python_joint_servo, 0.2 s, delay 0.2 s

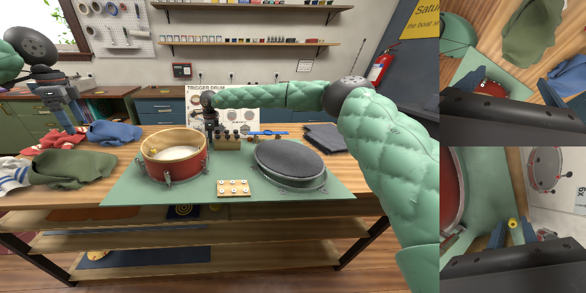R joints 105 16 -106 82 -74 80 -30, 853 68 24, 0 0 -100, 100 5 0, 34. L joints 117 77 -92 115 106 -109 -20, 600 494 220, 0 0 -100, 87 50 0, 110. Torso joints 481. Base. Head 1 32. Camera 151 6 421, 84 1 -54, 2 -100 0
right.servo_j([1.826, 0.281, -1.853, 1.432, -1.299, 1.398, -0.530])
right.gripper.move(0.034)
left.servo_j([2.044, 1.351, -1.608, 1.999, 1.849, -1.906, -0.353])
left.gripper.move(0.110)
torso.move(0.481)
base.move(0.000, 0.000, 0.000)
head.move(0.017, 0.557)

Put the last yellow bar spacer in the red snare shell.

right.servo_j([1.825, 0.281, -1.853, 1.431, -1.299, 1.399, -0.530])
right.gripper.move(0.000)
head.move(0.020, 0.557)
